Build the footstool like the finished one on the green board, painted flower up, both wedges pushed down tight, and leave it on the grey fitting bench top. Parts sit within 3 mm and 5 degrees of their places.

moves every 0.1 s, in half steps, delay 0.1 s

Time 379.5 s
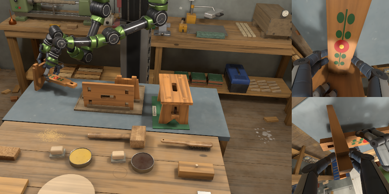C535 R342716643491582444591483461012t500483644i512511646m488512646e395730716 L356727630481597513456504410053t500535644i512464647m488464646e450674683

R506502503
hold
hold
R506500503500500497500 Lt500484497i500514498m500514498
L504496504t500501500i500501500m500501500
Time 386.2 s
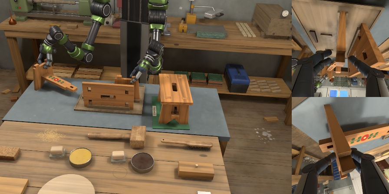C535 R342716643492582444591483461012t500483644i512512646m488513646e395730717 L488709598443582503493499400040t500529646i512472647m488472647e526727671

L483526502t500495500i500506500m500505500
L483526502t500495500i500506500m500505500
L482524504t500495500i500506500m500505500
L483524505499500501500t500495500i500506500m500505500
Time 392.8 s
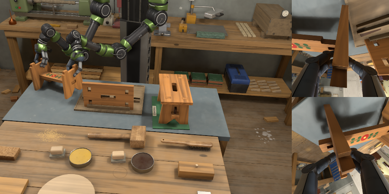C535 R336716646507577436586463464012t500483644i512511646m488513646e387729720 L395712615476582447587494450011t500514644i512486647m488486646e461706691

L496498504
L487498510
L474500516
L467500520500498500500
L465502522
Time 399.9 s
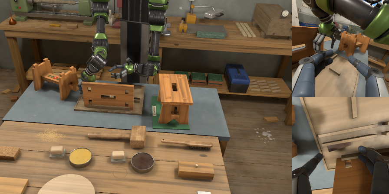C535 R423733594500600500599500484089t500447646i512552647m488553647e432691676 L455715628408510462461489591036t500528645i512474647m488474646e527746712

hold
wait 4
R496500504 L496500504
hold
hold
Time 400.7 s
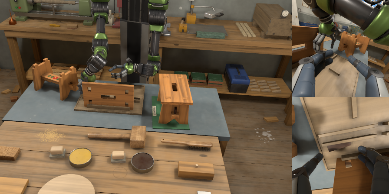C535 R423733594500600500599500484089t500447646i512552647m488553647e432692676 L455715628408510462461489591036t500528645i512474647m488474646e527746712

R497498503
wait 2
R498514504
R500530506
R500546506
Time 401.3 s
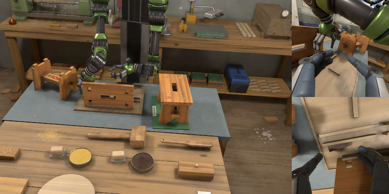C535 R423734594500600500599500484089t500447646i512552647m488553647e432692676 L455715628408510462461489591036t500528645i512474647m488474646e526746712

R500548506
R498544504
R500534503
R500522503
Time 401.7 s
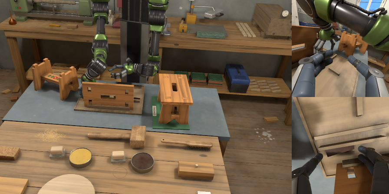C535 R423742594500600500599500484089t500447646i512552647m488553647e432694677 L455715628408510462461489591036t500528645i512474647m488474646e526746712

hold
hold
R498498504
hold
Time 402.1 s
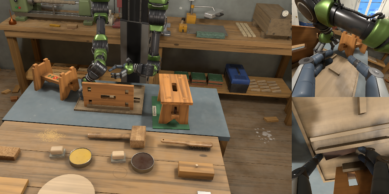C535 R423744594500600500599500484089t500447646i512552647m488553647e432694677 L455715628408510462461489591036t500528645i512474647m488474646e526746712

hold
Rt500506500i500485500m500502500
hold
Rt500505500i500485500
Rt500505500i500486499
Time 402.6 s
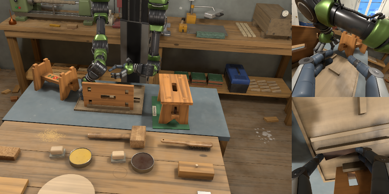C535 R423744594500600500599500484082t500450646i512543647m488554647e432694677 L455715628408510462461489591036t500528645i512474647m488474646e526746712

Rt500508499i500485498
Rt500511499
Rt500515499
Rt500517500
Rt500518500
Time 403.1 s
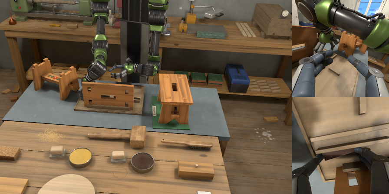C535 R423744594500600500599500484080t500451645i512542647m488554647e432694677 L455715628408510462461489591036t500528645i512474647m488474646e526746712

hold
hold
R500470500490492501500 L479498509
R501444499477486497500 L457498516
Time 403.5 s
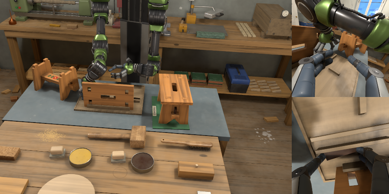C535 R423744594500600500599500484078t500455645i512546647m488554647e432694677 L455715628408510462461489591036t500528645i512474647m488474646e526746712

R503432497462490481500 L447498520
R506438497452498458500 L453498517
R508450500446508441500 L466498513
R511456506448516431500 L479500509
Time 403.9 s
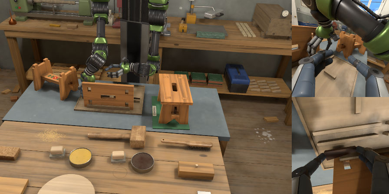C535 R424734592513597479598484489078t500455645i512546646m488554647e428708685 L447715631408510462461489591036t500528645i512474647m488474646e525746713

R514458512452526427500
R515458516458532424500
R518458519464538424500 L500498503
R519458523471542423500
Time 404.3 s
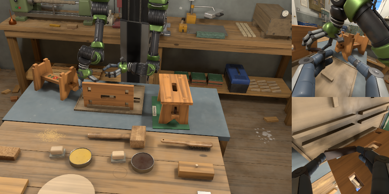C535 R427727593544574450581443486078t500455645i512546646m488554647e420719695 L445715631408510462461489591036t500528645i512474647m488474646e525746713

R522456526477546423500
R522456532484550422500
R522458540494550421500
R517462550501548419500
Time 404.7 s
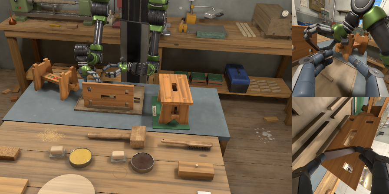C535 R431719597554544428543412479078t500455645i512546646m488554647e417728706 L445715631408510462461489591036t500528645i512474647m488474646e525746713

R510468565509546420500
R498476579514542418500
R488484589516536421500
R480490593516532424500
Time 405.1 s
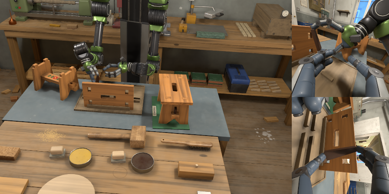C535 R432713607548524415492405469078t500455645i512546646m488554647e416736719 L445715631408510462461489591036t500528645i512474647m488474646e525746713

R478496587515526431500
R478498579513520441500
R483498560510514455500
R486498543507510466500
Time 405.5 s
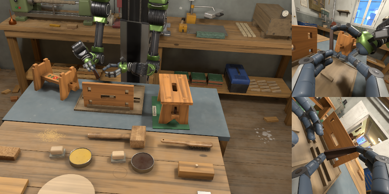C535 R428713621541514410453419466078t500455645i512546646m488554647e416742733 L445715632408510462461489591036t500528645i512474647m488474646e525746713

R491500528503506477500
R494500517503504486500
R498500510
hold
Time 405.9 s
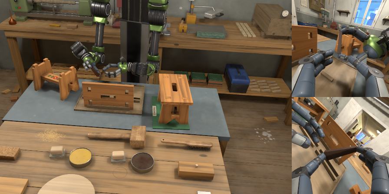C535 R427713626539511409441427466078t500455645i512546646m488554647e416744737 L445715631408510462461489591036t500528645i512474647m488474646e525746713

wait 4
R503498500 L501498501
hold
hold
hold
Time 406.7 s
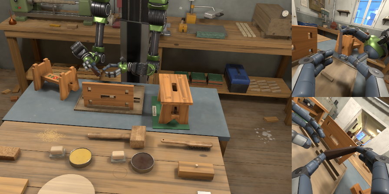C535 R427712626539511409441427466078t500455645i512546646m488554647e416744737 L445715631408510462461489591036t500528645i512474647m488474646e525746713

L489500497t500497500i500505499m500504500
L478502491t500496500i500506499m500505500
L468504486t500496500
L465504486t500496500i500505500m500505500
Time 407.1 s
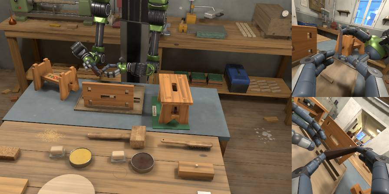C535 R427712626539511409441427466078t500455645i512546646m488554647e416744737 L443716630408510462461489591028t500524645i512479646m488478646e524745712

L464504485t500496500i500504500m500505500
L465504486t500496500i500504500m500505500
L468504486t500496500i500504500m500505500
L471504489500500503500t500496500i500504500m500505500
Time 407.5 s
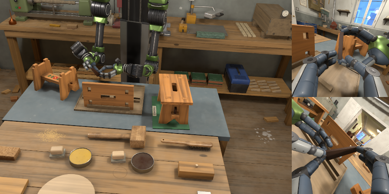C535 R427712625539511409441427466078t500455645i512546646m488554647e416744737 L436717627408510462461489591019t500519645i512484646m488484646e522745708

L479502492t500496500i500504500m500505500
Lt500496500i500504500m500505500
L497498500500500500500t500496500i500504500m500501500
Lt500496500i500499500m500499500
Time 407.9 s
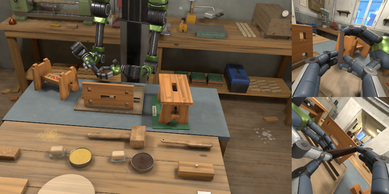C535 R427713626539511409441427466078t500455645i512546646m488554647e416744737 L434717626408509462461488591011t500515645i512487647m488487647e521744707

Lt500501500i500501500m500501500
Lt500490495i500509496m500511496
Lt500480489i500518492m500519491
Lt500473484i500523488m500524488
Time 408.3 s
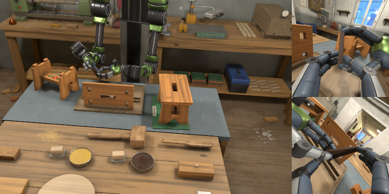C535 R427712626540511409441427466078t500455645i512546646m488554647e416744737 L434717626408509462461488591007t500512644i512488646m488489646e521744707

Lt500475485
Lt500475486i500522489
Rt500499500i500490500
Rt500500499i500500501
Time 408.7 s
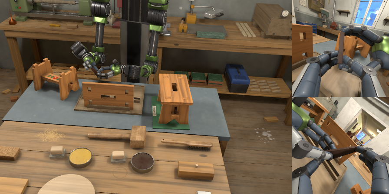C535 R427712626539511409441427466078t500455645i512546646m488554647e416744737 L434717626408509462461488591006t500511643i512488646m488489646e521744707

Rt500499500i500502500m500502500
Rt500499500i500503500m500503500
Rt500497501i500504500m500505500
Rt500489500i500508500m500508500
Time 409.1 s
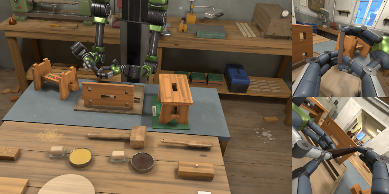C535 R427713626539511409441427466084t500452645i512549647m488557647e416744737 L434717626408509462461488591005t500511643i512489646m488489646e521744707

Rt500491500m500505500
Rm500500499
Rm500496500
Rm500495500
R495496515
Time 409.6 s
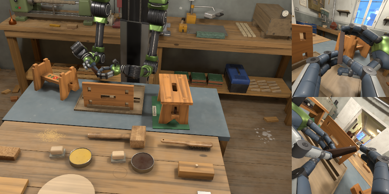C535 R427712626539511409441427466097t500443645i512556647m488559646e416744737 L434717626408509462461488591005t500511643i512489646m488489646e521744707

R485494539499500501500 L501498501497500500500
R467488561490498510500 L497496500489502500500
R451482574475492526500 L493490498476504501500t500476487i500523489
R442476569461488543500 L486486494456506503500
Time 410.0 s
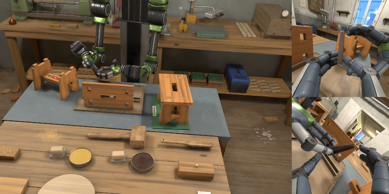C535 R422711633540508409445422469096t500443645i512556647m488557646e416745742 L433716626408507462462493592005t500511643i512489646m488489646e521744706

R439474558450484558500 L480482491436510503500
R439472546446482565500 L476482487422512505500
R441470539444480569500 L473480487414514505500
R441470537444480569500 L473484487411514505500
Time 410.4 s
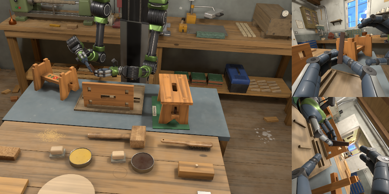C535 R412706642548497413478403491096t500443645i512556647m488557647e415746747 L430713624406491468467530590005t500512643i512489646m488489646e518742701

R440468538443480571500 L472484488409514503500
R442468538444480572500 L472484488409514503500
R441468537444482572500 L472486488409516503500
R443468532447482572500 L472486488409516503500
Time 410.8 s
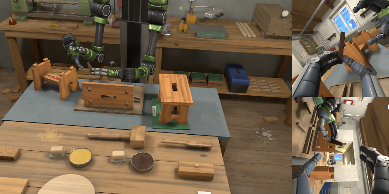C535 R402701648561492421518404523096t500443645i512556647m488557647e412745747 L425711622404476485472570565005t500512643i512489646m488489646e515739694

R444468528447484572500 L473484487408516502500
R444468525446484573500 L473482487407516503500
R444468523444484572500 L473482487408516505500
R447468520446486571500 L472482485409516503500
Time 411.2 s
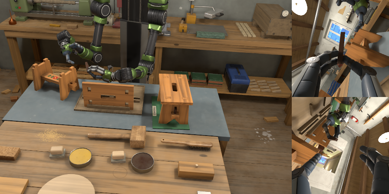C535 R394696652569496428546426549096t500443645i512556647m488557647e409745746 L420709620404472506475592529005t500512643i512489646m488489646e512736688

R450470517450488567500 L472482485409518503500
R456474514456490561500 L472482485408518502500
R461476515460490554500 L473482487408518502500
R469480513468492544500 L473482487409518500500
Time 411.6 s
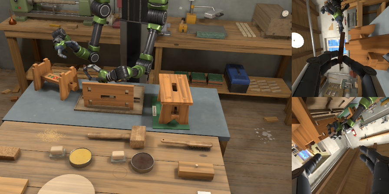C535 R385692655575505434564469570096t500443645i512556647m488557647e402743744 L415706617407481532473593475005t500512643i512489646m488489646e506729678

R474484511474494536500 L473482487411518502500
R483488508482496525500 L472480485411518502500
L472482485409518503500
L471482484408520502500
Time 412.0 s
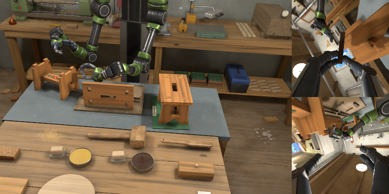C535 R381690656576510436565489575096t500443645i512556647m488557647e399742743 L410703615411501547467569435005t500512643i512489646m488489646e501723672

R503498503499500501500 L471486481409520503500
L470488477412520503500t500477488i500523488m500523488
L471494472418520503500
L467504474426518501500
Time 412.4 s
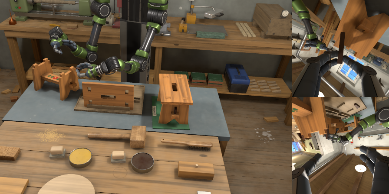C535 R381690656576510435565489575096t500443645i512556647m488557647e400742743 L405702612417522551458534416005t500512643i512489646m488489646e498719669

L459514483438516501500
L456522495455512502500
L459524509
L470522512
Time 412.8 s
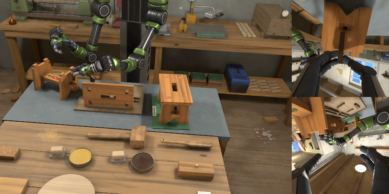C535 R381690656576510435565489575096t500443645i512556647m488557647e400742743 L398706609421539548449503414005t500512643i512489646m488489646e492714667

L481514512
L491508508
hold
R503498500
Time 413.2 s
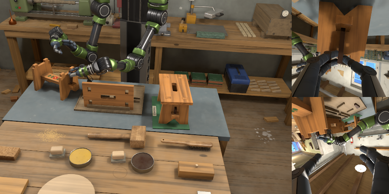C535 R381690656576510435565489575096t500443645i512556647m488557647e400742743 L395708610421539547449502414005t500512643i512489646m488489646e491714668

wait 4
R504498502 L504498502499500501500
hold
hold
R504498502 L504496502
hold
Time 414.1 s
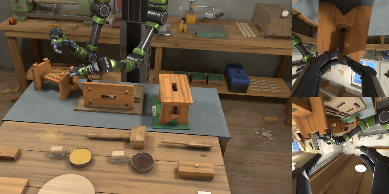C535 R381690656576510435565489575096t500443645i512556647m488557647e400742743 L395708610421539547449501414005t500512643i512489646m488489646e491715669

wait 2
L498502504500500497500
L494506508499500493500
L494508508
L497510506
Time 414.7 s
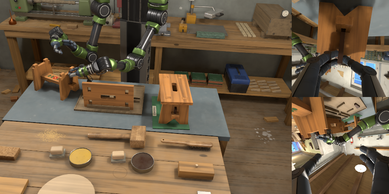C535 R381690656576510435565489575096t500443645i512556647m488557647e400742743 L394709611422541547450503414005t500512643i512489646m488489646e491714669

L500510503
L501512501
L503512503
L503514503
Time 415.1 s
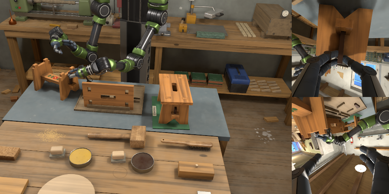C535 R381690656576510435565489575096t500443645i512556647m488557647e400742743 L394711611422542547450503414005t500512643i512489646m488489646e491715669

L503514503
L501516501
hold
hold
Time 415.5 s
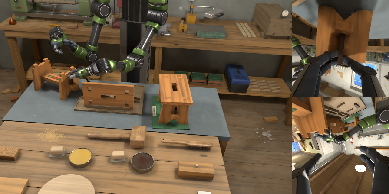C535 R381690656576510435565489575096t500443645i512556647m488557647e400742743 L394712611422542547450502414005t500512643i512489646m488489646e491715669

L503508503t500478489m500524487
L503508503
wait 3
L501508501
L500512503500500500500
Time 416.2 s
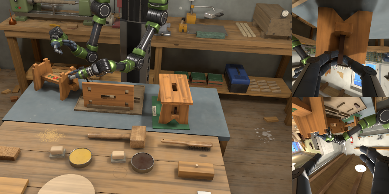C535 R381690656576510435565489575096t500443645i512556647m488557647e400742743 L394713611422541547450502414005t500512643i512489646m488489646e491715670

L500516503
L500520503
L500522503
R501498501 L500522503
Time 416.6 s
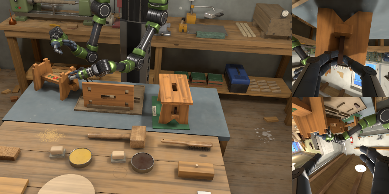C535 R381690656576510435565489575096t500443645i512556647m488557647e400742743 L394714611422541547450502414005t500512644i512489646m488489646e491716670

L500522503
L500522503
L500522503
L498524504
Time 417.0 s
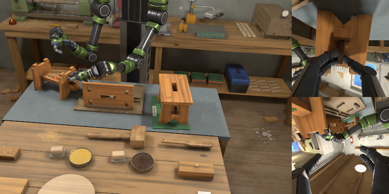C535 R381689656576510435565489575096t500443645i512556647m488557647e400742743 L393716611422541547450502414005t500512644i512489646m488489646e491716670

L498524504
L498524504
L498524504
L498524504
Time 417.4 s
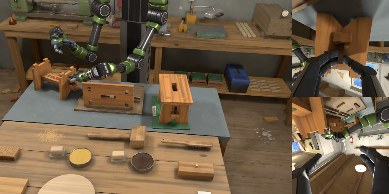C535 R381689656576510435565489575096t500443645i512556647m488557647e400742743 L393718611422541547450502414005t500512644i512489646m488490646e492717671

L498526504501498501500
L500528503
L500526503
L499520501501500499500
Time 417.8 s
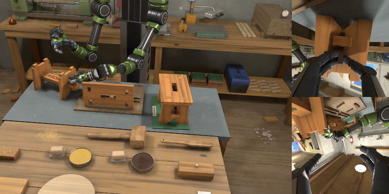C535 R381689657576510435565490575096t500443645i512556647m488557647e400742743 L393721612421539546450502413005t500512644i512489646m488490645e492718672

hold
hold
hold
hold
